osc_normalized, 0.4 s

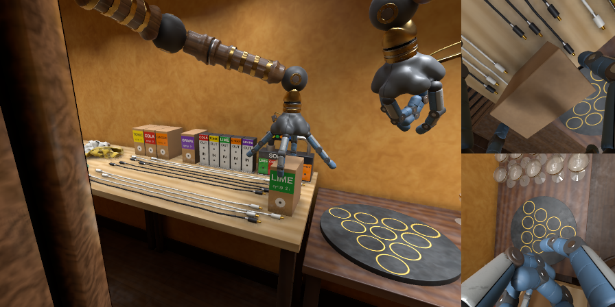R 581 -482 333, 35 -36 -86, -60 62 -50, 0, tips 0 21 145, 18 0 179, 0 -23 111, -18 0 179. L 664 -172 163, 0 0 -100, 100 -4 0, 168, tips 0 94 179, 144 0 159, 0 -94 179, -145 0 159. Base. Camera -124 -298 429, 88 38 -29, 40 -92 1

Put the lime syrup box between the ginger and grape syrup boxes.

[0.000, 0.000, 0.000, 0.000, 0.000, 0.000, 1.00, 0.000, 0.000, 0.000, 0.000, 0.000, 0.000, 0.000, 0.000, 0.000, 0.000, 0.000, 0.000, -0.001, 0.004, -0.009, 0.000, 0.000, 0.000, -0.72, 0.000, 0.000, 0.000, 0.000, 0.000, 0.000, 0.000, 0.000, 0.000, 0.000, 0.000, 0.000, 0.000, 0.000, 0.000]
